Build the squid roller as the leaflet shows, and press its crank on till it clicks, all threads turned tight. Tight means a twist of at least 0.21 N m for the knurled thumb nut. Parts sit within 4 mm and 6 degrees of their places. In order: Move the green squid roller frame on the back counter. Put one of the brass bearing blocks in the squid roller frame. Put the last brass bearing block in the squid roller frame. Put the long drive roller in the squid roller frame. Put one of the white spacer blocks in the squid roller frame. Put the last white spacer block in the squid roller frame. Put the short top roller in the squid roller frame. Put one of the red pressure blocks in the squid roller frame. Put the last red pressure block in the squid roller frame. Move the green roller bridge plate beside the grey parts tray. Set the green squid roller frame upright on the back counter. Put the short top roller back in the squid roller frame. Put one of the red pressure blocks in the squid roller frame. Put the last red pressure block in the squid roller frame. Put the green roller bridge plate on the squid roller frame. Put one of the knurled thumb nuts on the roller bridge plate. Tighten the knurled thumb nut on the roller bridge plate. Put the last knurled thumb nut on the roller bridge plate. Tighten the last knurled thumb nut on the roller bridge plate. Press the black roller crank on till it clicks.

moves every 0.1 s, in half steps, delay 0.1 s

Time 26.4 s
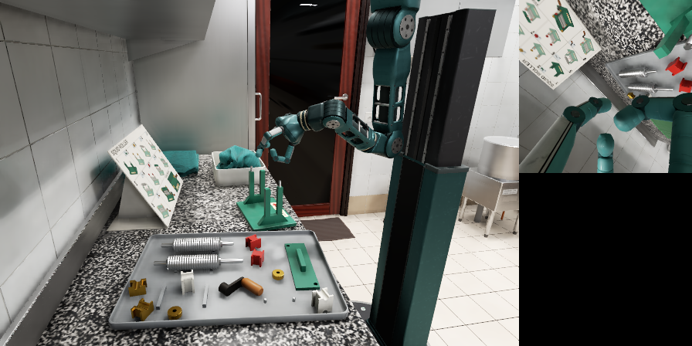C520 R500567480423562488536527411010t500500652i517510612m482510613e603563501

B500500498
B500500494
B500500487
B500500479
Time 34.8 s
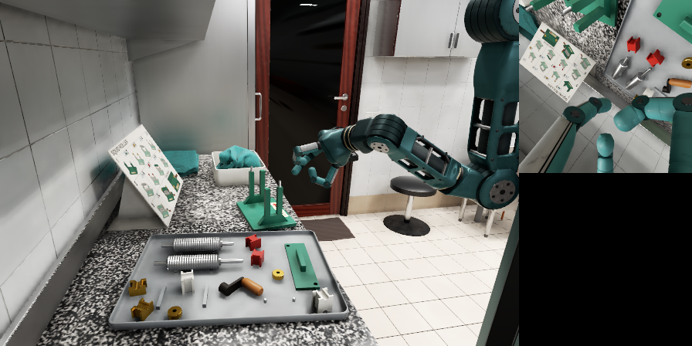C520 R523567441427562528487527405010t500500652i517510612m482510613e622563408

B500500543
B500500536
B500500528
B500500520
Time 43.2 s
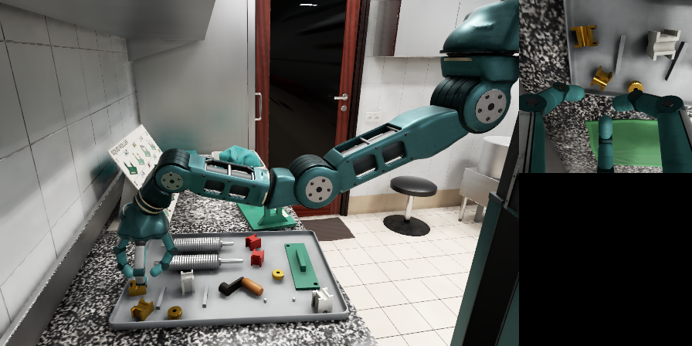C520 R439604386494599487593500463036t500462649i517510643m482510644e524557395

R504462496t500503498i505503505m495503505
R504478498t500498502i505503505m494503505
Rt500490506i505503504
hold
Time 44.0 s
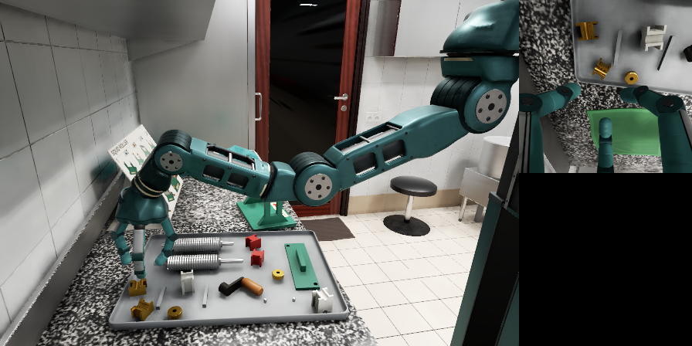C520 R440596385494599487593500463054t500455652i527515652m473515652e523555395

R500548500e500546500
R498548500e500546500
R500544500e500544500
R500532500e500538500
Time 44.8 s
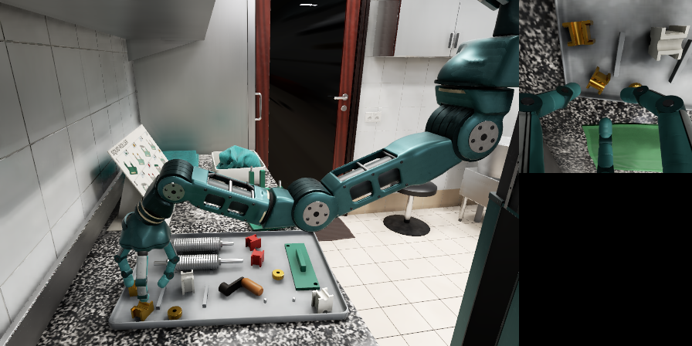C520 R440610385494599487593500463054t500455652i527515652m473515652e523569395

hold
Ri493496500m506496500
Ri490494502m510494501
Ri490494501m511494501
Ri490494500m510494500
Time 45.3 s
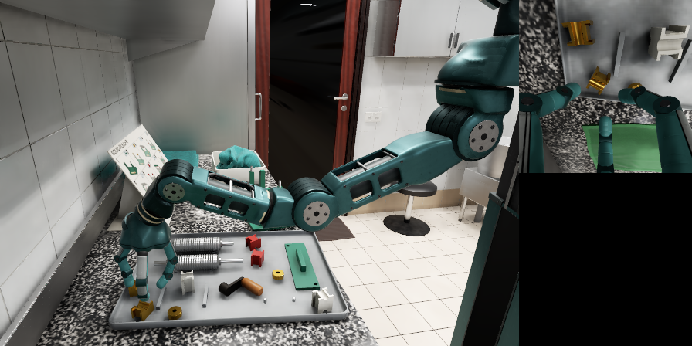C520 R440610385495599487593500463048t500455652i522513653m477513653e523569395

Rm507496499
hold
hold
hold
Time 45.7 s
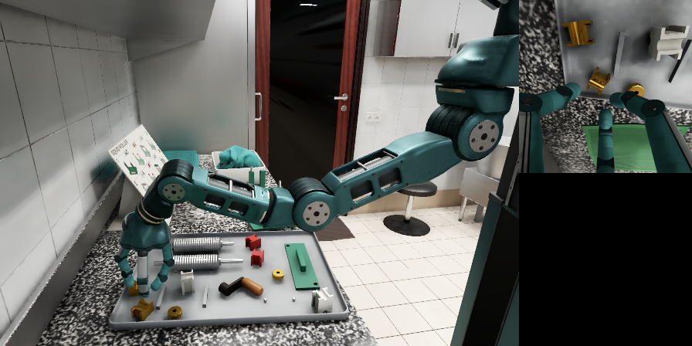C520 R440610385495599487593500463033t500455652i513507653m487507653e523569395

hold
R500518498
R500536496
R500544496
R500542496
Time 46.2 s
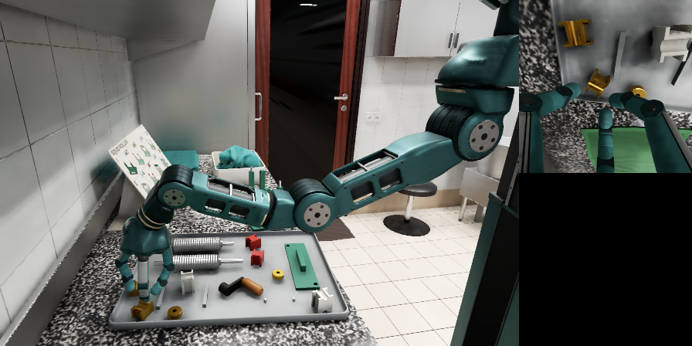C520 R440614384495599487593500463032t500455652i512507653m488507653e524570394

R500536496
R500528496
R498522498
R496518500
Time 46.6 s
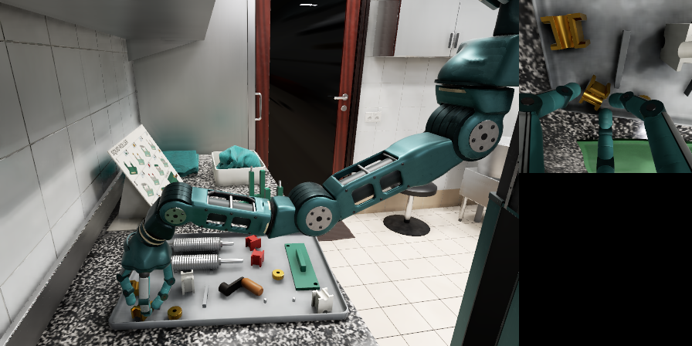C520 R440621383495599487593500463032t500455652i512507653m488507653e524571394

R496510500
hold
hold
hold
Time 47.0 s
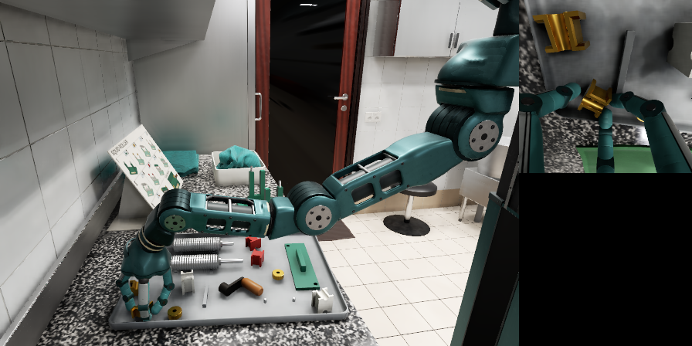C520 R439624383495599487593500463032t500455652i512507653m488507653e524571394

Rt500515500
hold
hold
Rt500510499
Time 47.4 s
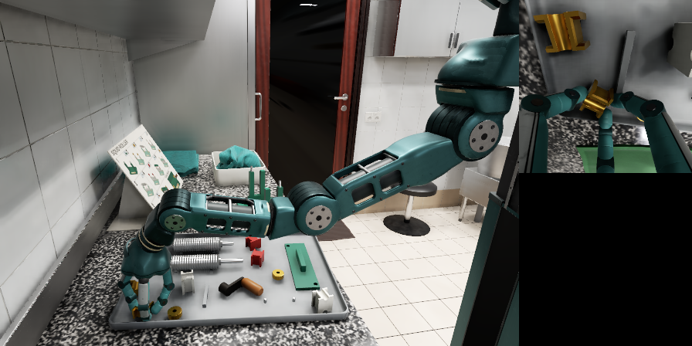C520 R439624383495599487593500463025t500466653i512507653m487507653e524571394

Rt500514498i499500499
Rt500517496m502499500
Rt500520494i498499498m503498499
Rt500521492i497498498m504498498
Rt500522490i495497497m505497497
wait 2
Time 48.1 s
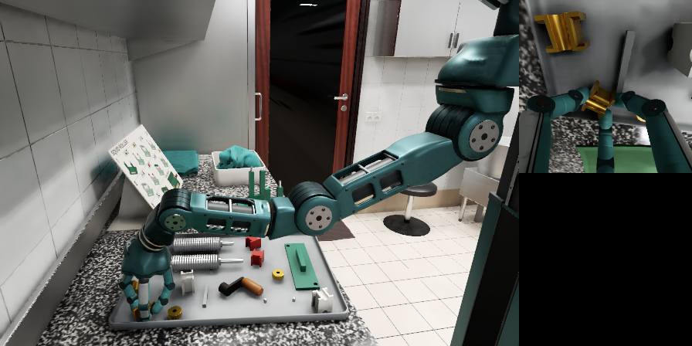C520 R439624383494599487593500463025t500469653i513508652m487508653e524571394

hold
R498482502
R496466506500500502500
R493452512500502506500
R495452516500504506500
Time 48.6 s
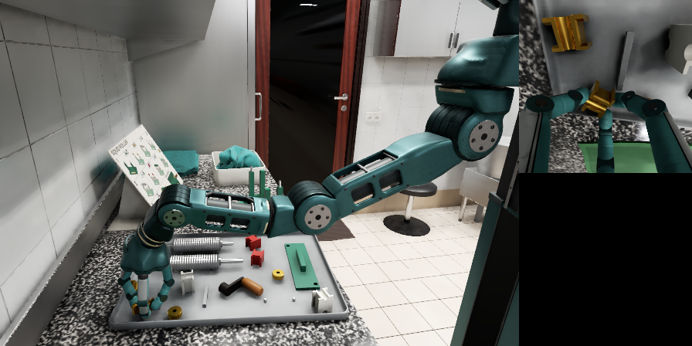C520 R439621384494599487593501463025t500469653i513508652m487508653e524570394

R497468512
hold
hold
hold
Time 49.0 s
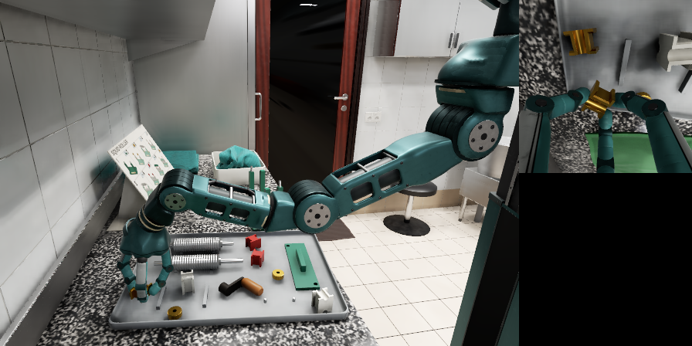C520 R438614386491599487592503462025t500469653i513508652m487508653e524570395

R495484510500502504500
R491468524501504510500
R490458541501508516500
R489454553501510520500
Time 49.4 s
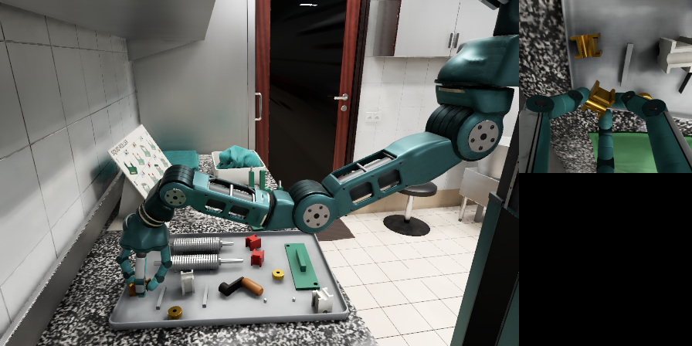C520 R437611388488598488592506460025t500469653i513508652m487508653e524571396

R489448565501514524500
R492442577501516526500
R500440580501516528500
R508438584504518530500
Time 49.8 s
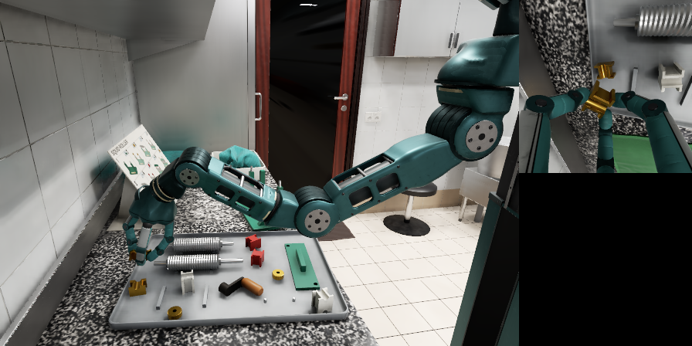C520 R434600402470595491585522452025t500469653i513508652m487508653e527577402

R516440583504518530500
R522440583503518528500
R526444583505518524500
R530450585505518520500
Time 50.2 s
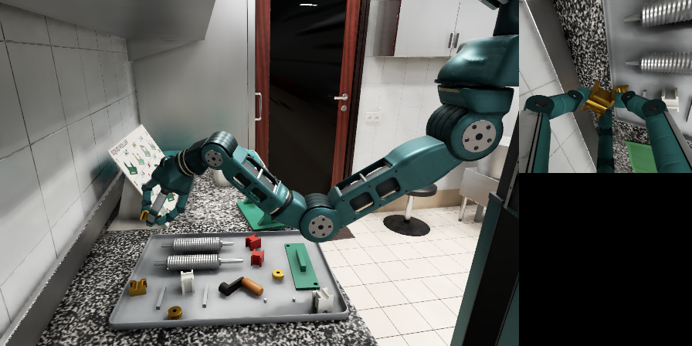C520 R437587421449586498571541442025t500469653i513508652m487508653e531584409

R533456586503518514500
R533462590503518510500
R533468592502518506500
R535474594502518504500
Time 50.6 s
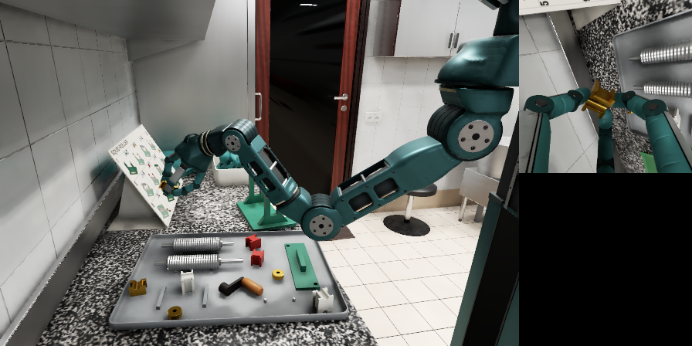C520 R443577440439579508557550435025t500469653i513508652m487508653e534587416

R537476594502516502500
R539478594500518500500
R543480594500518498500
R545480592502518498500
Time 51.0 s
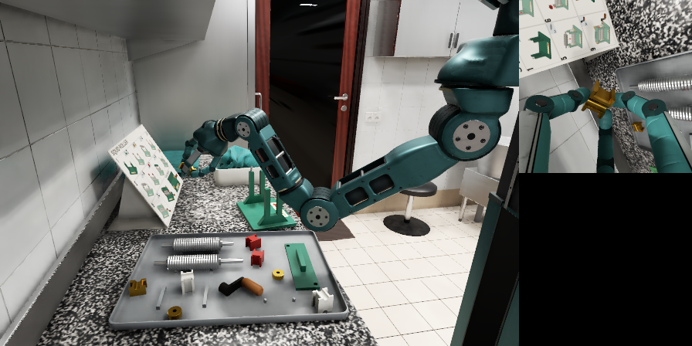C520 R451572461440578516547551428025t500469653i513508652m487508653e536586426

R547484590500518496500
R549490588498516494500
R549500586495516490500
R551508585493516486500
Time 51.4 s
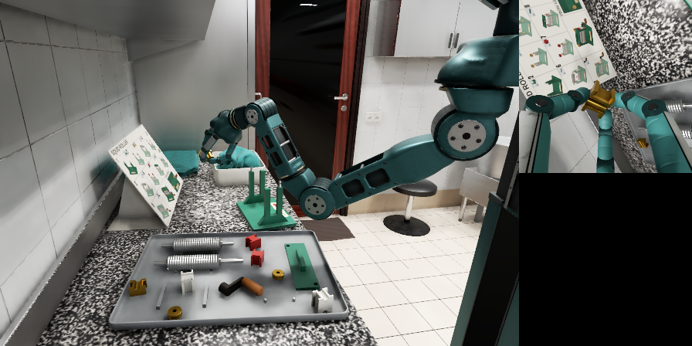C520 R462569481445580523539549422025t500469653i513508652m487508653e537583436

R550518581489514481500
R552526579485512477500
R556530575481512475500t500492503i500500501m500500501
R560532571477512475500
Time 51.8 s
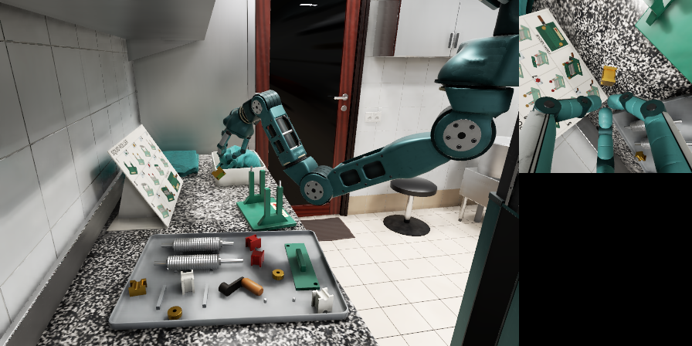C520 R473572499458588521536538415006t500488645i510506650m490506651e540578447

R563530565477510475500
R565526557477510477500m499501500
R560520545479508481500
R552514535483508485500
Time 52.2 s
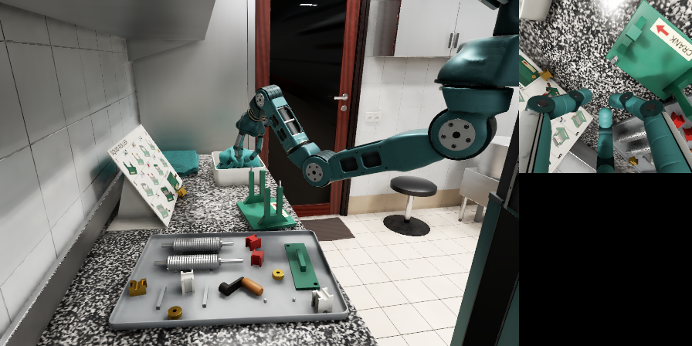C520 R488579512477597507534515407021t500471653i512507652m488507653e543570458

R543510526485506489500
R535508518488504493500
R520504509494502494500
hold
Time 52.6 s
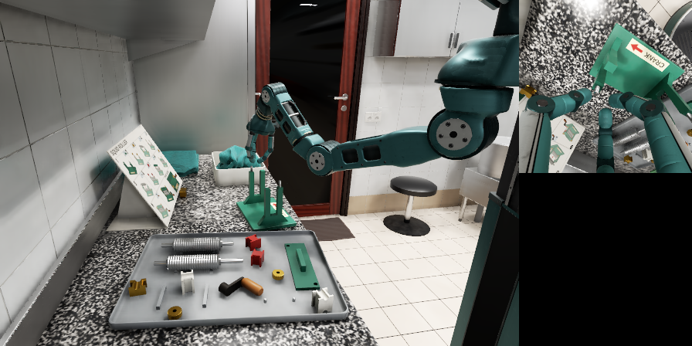C520 R498582518485599496530501405021t500471653i512507652m488507652e547565465

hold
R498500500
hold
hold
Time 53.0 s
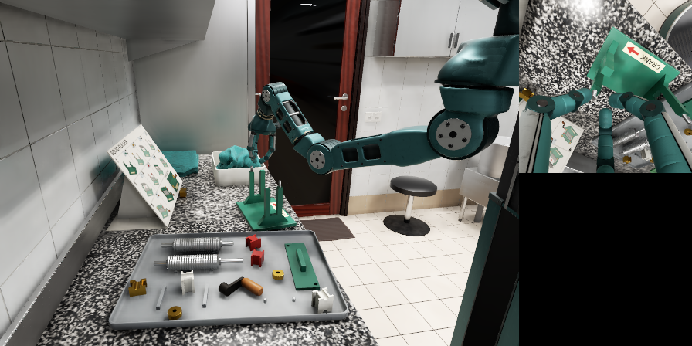C520 R498582518487599496530500405021t500471653i512507652m488507652e547565465

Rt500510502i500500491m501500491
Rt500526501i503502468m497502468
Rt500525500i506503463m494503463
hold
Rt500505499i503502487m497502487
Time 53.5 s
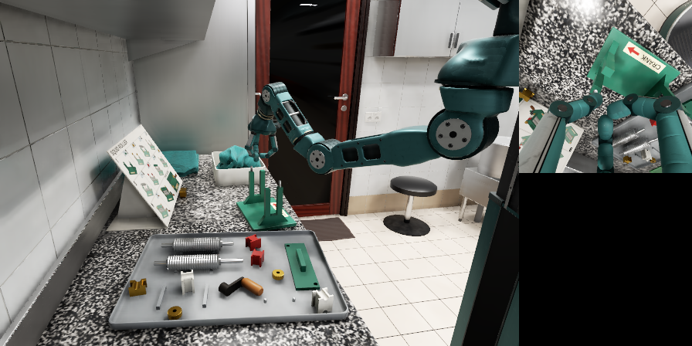C520 R498582519487599496530500405006t500491655i511506625m489506625e547565465

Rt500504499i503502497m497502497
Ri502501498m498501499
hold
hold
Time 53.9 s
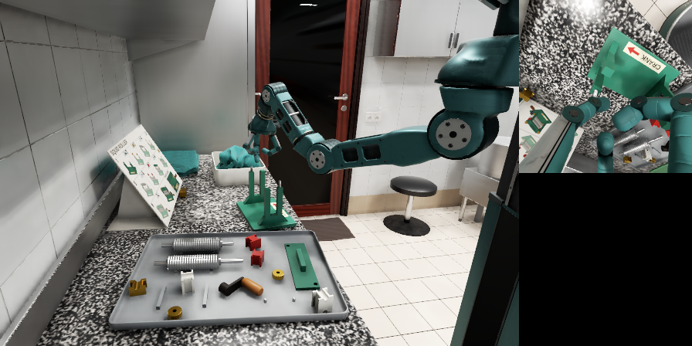C520 R498582519487599496530500405010t500499653i516509613m483510613e547565465

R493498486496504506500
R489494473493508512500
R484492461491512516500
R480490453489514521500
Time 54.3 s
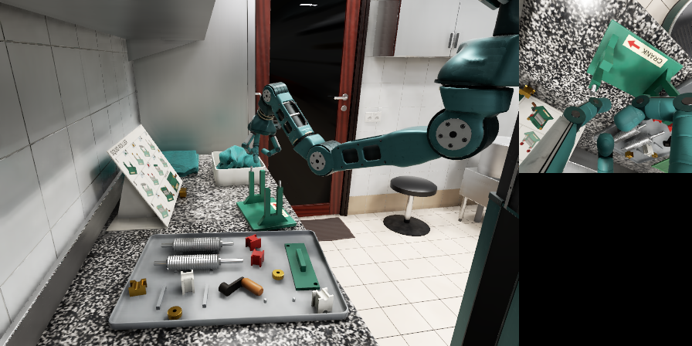C520 R497582516482598494527499404010t500500653i517510612m483510613e547566464

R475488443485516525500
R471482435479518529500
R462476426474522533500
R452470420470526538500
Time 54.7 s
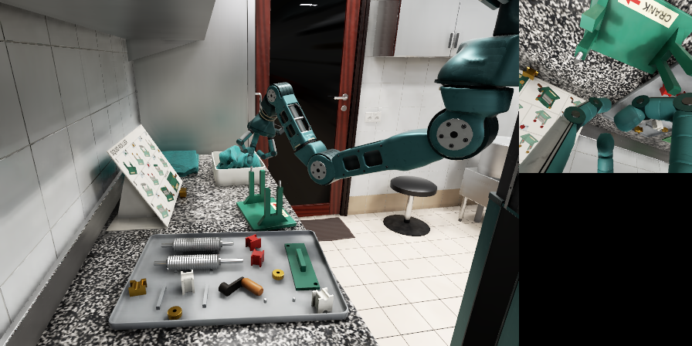C520 R491579504463592487516492402010t500500653i517510612m483510613e547572461

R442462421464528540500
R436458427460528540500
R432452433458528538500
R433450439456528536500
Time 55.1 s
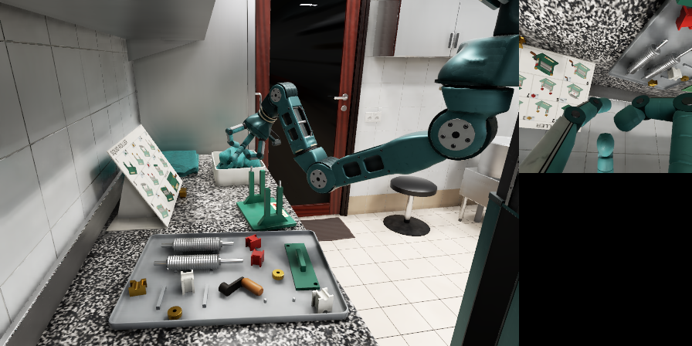C520 R478570486435572476501470405010t500500653i517510612m483510613e546576456

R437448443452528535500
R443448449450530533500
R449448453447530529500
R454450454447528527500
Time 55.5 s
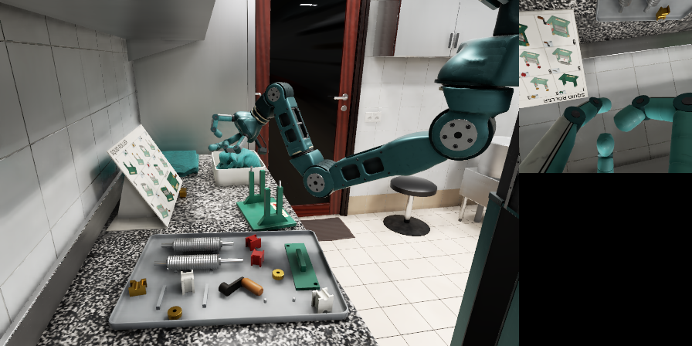C520 R464558474414543473494439421010t500500653i517510612m483510613e542577452

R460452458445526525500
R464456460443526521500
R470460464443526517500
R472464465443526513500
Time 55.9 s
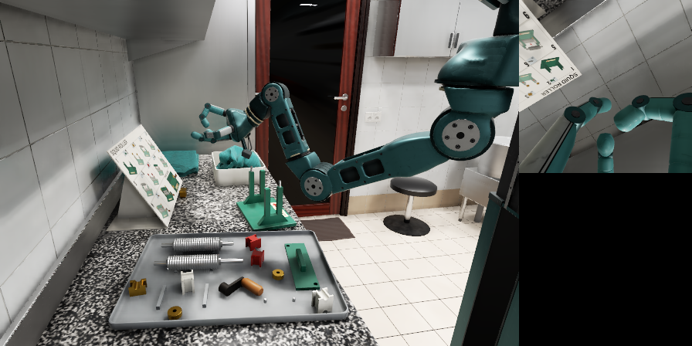C520 R454547465403517480495412453010t500500653i517510612m483510613e540577447

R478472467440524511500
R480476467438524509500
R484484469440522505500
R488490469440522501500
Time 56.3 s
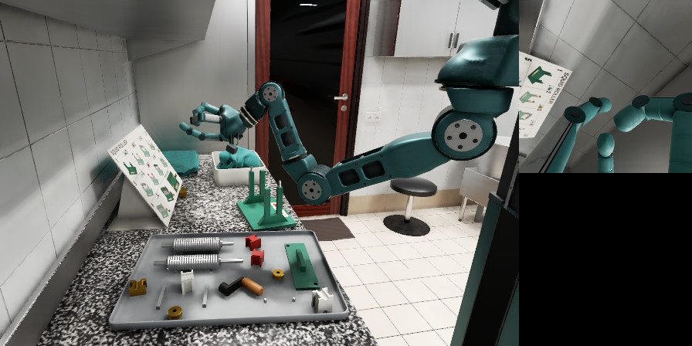C520 R449540458400502495498400497010t500500653i517510612m483510613e537578442

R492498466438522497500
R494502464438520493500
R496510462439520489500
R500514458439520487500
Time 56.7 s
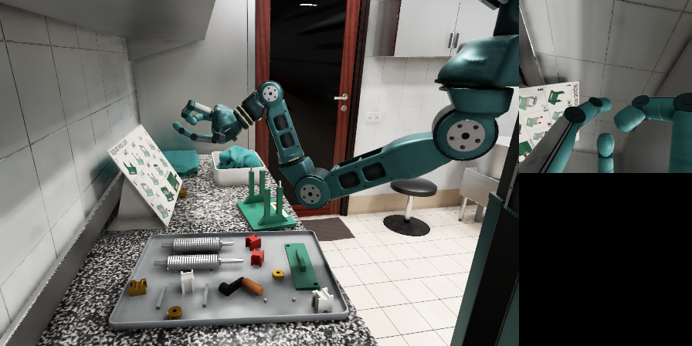C520 R447539451401505510500409542010t500500653i517510612m483510613e534578438

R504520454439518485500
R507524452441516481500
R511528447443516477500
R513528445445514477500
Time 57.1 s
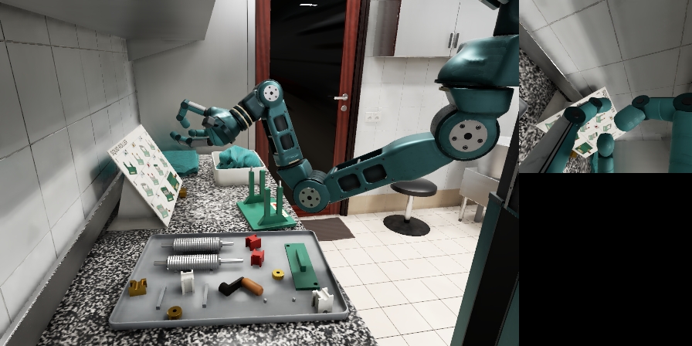C520 R448544441404523518499437577010t500500653i517510612m483510613e532578433

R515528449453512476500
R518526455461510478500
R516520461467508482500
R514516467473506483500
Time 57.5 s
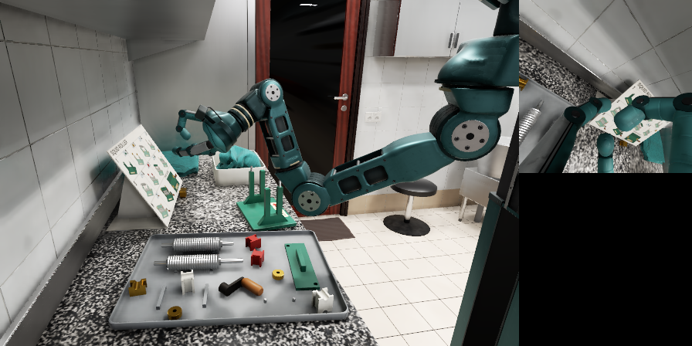C520 R451551430411544515500468595010t500500653i517510612m483510613e531578428

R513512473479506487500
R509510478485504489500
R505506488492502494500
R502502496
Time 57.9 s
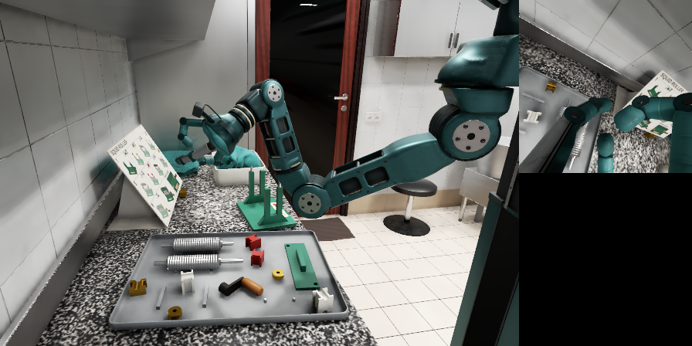C520 R454554423417555510501484599010t500500653i517510612m483510613e530578426

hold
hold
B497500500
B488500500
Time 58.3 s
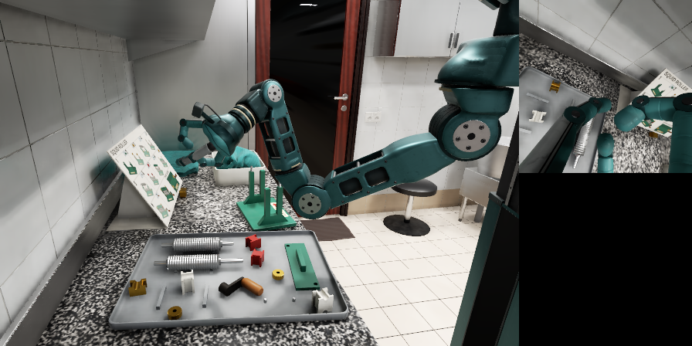C520 R454554423417556510502485599010t500500653i517510612m483510613e531579426

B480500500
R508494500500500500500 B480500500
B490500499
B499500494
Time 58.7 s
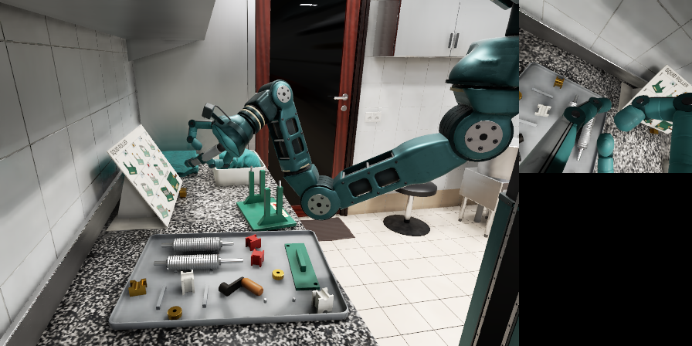C520 R461554422417556510501485599010t500500653i517510612m483510613e537578425

B502500487
B501500478
B500500470
R510492501 B500500462
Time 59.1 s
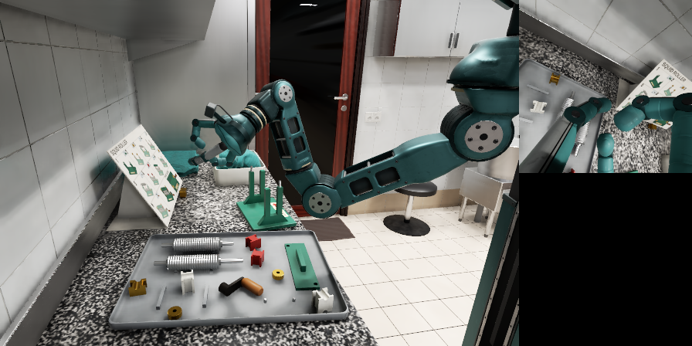C520 R461555427418556513505485599010t500500653i517510612m483510613e538578428

R506496502 B500500455
B500500449
B500500443
R500500502 B500500437
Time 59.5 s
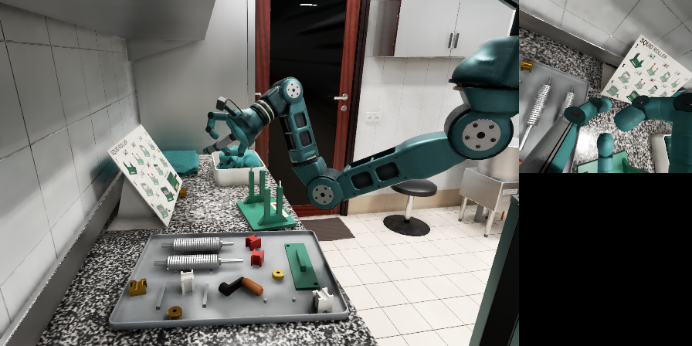C520 R467554449420556523518485597010t500500653i517510612m483510613e542578440

R504498502 B500500431
B500500427
B500500424
B500500421
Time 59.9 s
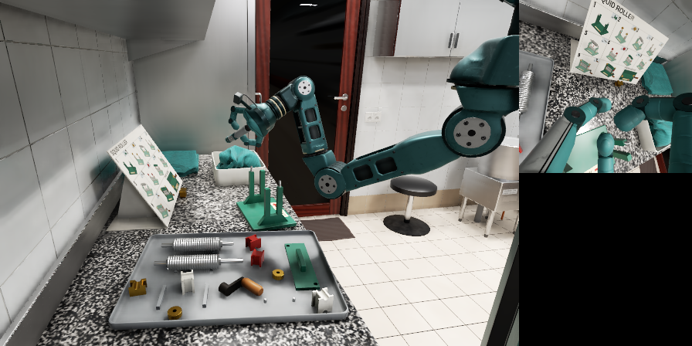C520 R480554481427556539537485592010t500500653i517510612m483510613e552578456

B500500418
B500500417
B500500416
B500500417
